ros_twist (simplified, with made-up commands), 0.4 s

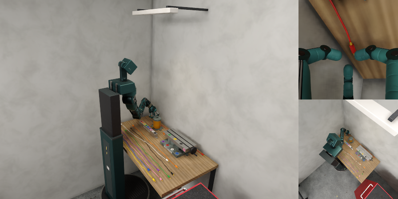R 570 198 901, 33 -4 -94, -36 92 -17, 27, tips 0 -22 136, 19 11 136, -19 11 136. Base. Camera -778 -1322 1940, 59 72 -37, 78 -63 2

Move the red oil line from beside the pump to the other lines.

twist: {linear: {x: 0.031, y: 0.000, z: -0.073}, angular: {x: 0.05, y: 0.36, z: 0.00}}
gripper: {position: 0.026}
thumb: {thumb_x: 0.000, thumb_y: 0.000, thumb_z: 0.000}
index: {index_x: 0.000, index_y: 0.000, index_z: 0.000}
middle: {middle_x: 0.000, middle_y: 0.000, middle_z: 0.000}
cmd_vel: {linear: {x: 0.000, y: 0.000}, angular: {z: 0.000}}
